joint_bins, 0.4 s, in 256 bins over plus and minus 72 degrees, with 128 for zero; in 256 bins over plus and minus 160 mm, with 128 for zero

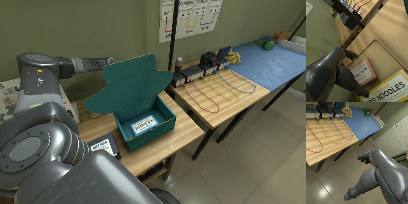R joints 99 39 -72 100 -112 93 -123, 516 -153 348, 0 0 -100, 100 0 0, 96, tips 15 -12 123, 21 106 124, 4 106 125, -13 107 122, -28 104 102. L joints 94 76 -119 70 124 -32 -53, 484 573 65, 7 16 -98, -91 42 0, 96, tips 15 10 124, 24 -104 125, 6 -104 125, -10 -40 66, -22 -39 60. Torso joints 362. Base. Head 37 46. Camera 57 52 594, 55 42 -73, 61 -79 0

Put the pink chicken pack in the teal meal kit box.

128 128 128 128 128 128 128 255 128 128 128 128 128 128 128 128 128 128 128 128 128 128 128 116 120 136 109 145 124 111 255 128 128 128 128 129 128 128 130 128 128 128 128 128 128 128 128 128 128 128 128 128
